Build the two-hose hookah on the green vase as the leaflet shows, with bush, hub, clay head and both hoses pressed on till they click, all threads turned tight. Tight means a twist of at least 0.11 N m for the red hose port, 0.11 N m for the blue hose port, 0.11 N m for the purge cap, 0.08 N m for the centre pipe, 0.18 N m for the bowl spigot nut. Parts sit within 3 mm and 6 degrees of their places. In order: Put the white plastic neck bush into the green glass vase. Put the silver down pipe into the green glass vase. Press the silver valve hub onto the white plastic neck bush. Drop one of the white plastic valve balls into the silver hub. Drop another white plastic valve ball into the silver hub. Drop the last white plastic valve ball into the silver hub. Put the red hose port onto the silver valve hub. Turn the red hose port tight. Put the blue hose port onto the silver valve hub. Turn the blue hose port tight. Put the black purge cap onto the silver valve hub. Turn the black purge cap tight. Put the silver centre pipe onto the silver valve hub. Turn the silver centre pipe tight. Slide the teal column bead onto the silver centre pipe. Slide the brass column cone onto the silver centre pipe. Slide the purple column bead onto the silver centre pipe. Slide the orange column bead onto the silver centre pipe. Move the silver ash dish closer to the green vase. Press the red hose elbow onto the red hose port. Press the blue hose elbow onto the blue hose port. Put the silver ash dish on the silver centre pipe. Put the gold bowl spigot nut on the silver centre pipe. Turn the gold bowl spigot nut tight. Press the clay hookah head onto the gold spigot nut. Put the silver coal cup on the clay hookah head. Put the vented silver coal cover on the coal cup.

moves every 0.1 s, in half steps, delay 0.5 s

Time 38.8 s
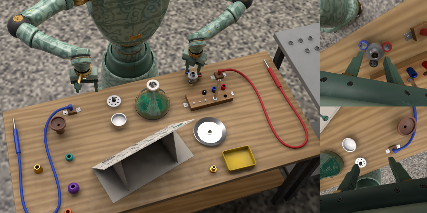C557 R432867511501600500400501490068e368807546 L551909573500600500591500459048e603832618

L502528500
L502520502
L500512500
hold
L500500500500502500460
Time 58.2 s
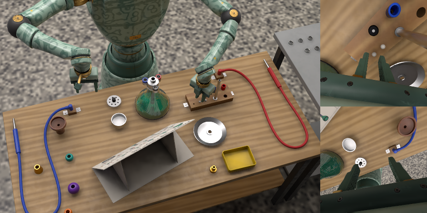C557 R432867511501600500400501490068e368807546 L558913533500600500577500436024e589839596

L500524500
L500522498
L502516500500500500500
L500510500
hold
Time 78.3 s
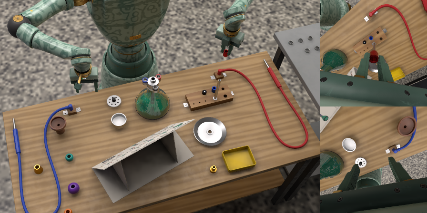C557 R432867511500600500400500490068e368807546 L575845551501600500590499456020e603803615

L376502477498436500500
L381512478498434500500
L385528480498432502500
L399554480496428502500
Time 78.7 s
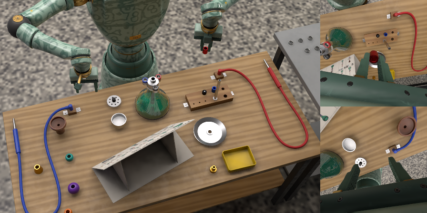C557 R432867511500600500400500490068e368807546 L550839546501600500600499500020e593791601

L417578484496428502500
L444588491498440502500
L469586496498454502500
L488562497498470502500
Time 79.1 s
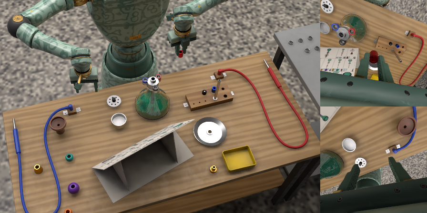C557 R432867511501600500400501490068e368807546 L523841541501600501588499548020e575782587

L496538500498484502500
L498518500
hold
hold
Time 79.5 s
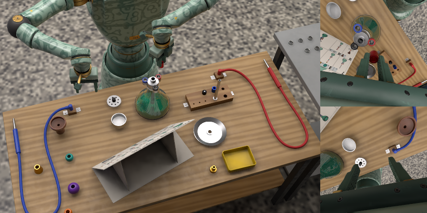C557 R432867511501600500400501490068e368807546 L507858538501600501554499584020e564786579

hold
L502506502
L502512502
L502512502
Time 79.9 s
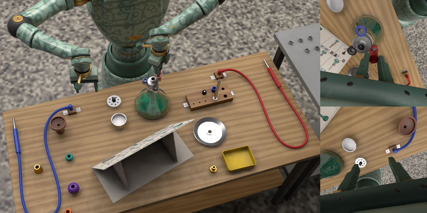C557 R432867511501600500400501490068e368807546 L506866538500600500545500590020e563788577

L500508502
L500508502
L500508502500500498500
L500508502
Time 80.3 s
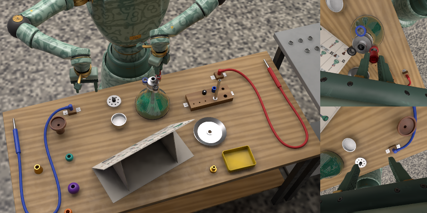C557 R432867511501600500400501490068e368807546 L507867538500600500545500589020e564789577

L500506500
L500504500
L500504502
hold
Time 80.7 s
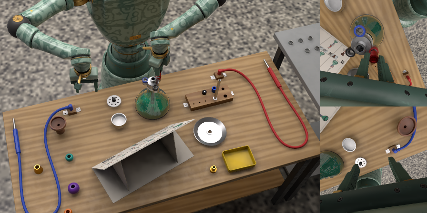C557 R432867511501600500400501490068e368807546 L507869538500600500545500589020e564790577

hold
L500506500500536500500
R500498500 L500506500500574500500
L500506500502596500500
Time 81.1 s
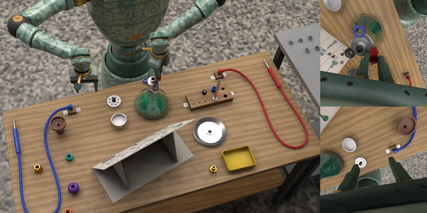C557 R432867511501600500400501490068e368807546 L507870538500600500545500589020e563790576

L500506500502608500500
L500506502502614500500
L500506502502616500500
L500506502502616500500
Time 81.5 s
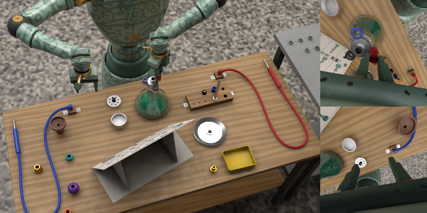C557 R432867511501600500400501490068e368807546 L507870538500600499567500574020e565793576

L500506502502616500500e508550497
L500506502502616500500
L500506500502614500500
L500506500502616500500
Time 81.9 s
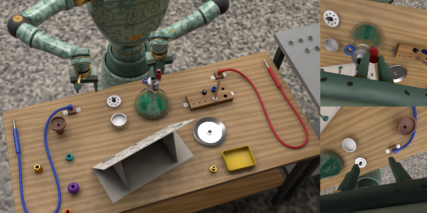C557 R432867511501600500400501490068e368807546 L507870538500600499600500498020e568802575

L500506500502616500500
L500506500500614500500e500550500
L500506500500616500500
L500506500500616500500
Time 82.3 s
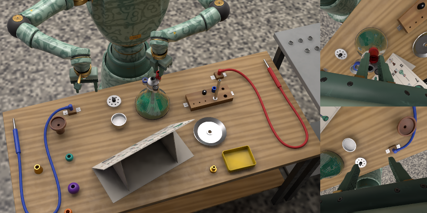C557 R432867511501600500400501490068e368807546 L507870538500600500562500422020e569811575

L500506500500616500500
L500506500502616500500e492546503
L500504500502614500500
L500504500500616500500
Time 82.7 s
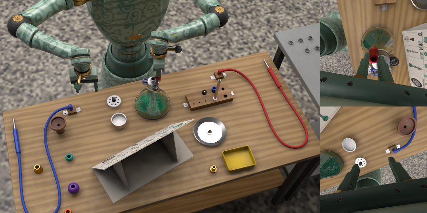C557 R432867511501600500400501490068e368807546 L507870538500600500479500402020e569820575

L498504500500616500500e486546504
L498504500502616500500
L498504498502614500500e488530503
L498502498500616500500e496514502
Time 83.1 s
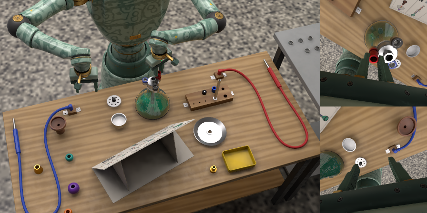C557 R432867511501600500400501490068e368807546 L507870538500600501417500445020e568826575

L498502500500614500500e500506500
L498502500502602500500e498508500
L498502500502584500500e498502500
L498502500500550500500
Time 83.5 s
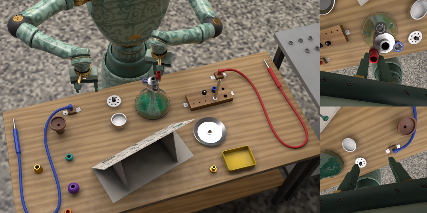C557 R432867511501600500400501490068e368807546 L507870538500600501408500539020e565835576

L498502500500518500500
hold
hold
L498502500500500502510
